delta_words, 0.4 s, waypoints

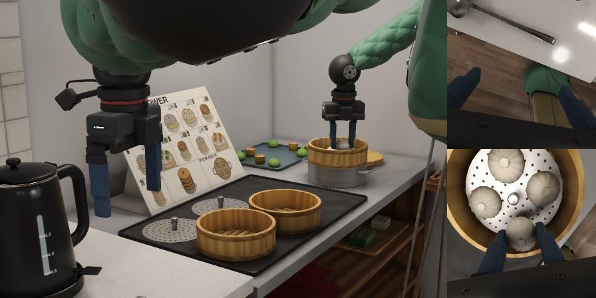R 330 408 1651, 0 100 0, 100 0 6, 40. L -135 264 795, 0 100 0, 45 0 89, 110. Base. Camera 529, 0 25 97, 100 1 0

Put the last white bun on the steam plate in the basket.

R left 1 down 34 tipaway 0 close 1 L right 0 tipaway 0 B500500500
